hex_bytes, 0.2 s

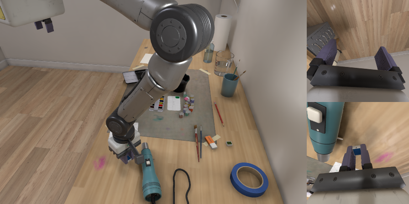R -95 599 467, 0 100 0, -73 0 -68, 16. L -646 412 1256, 0 100 0, -84 0 54, 94. Base. Camera 635, 0 61 79, 100 0 0

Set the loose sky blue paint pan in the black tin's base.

76C6ED62E8017FC81EDE2800800800800800800000800800800
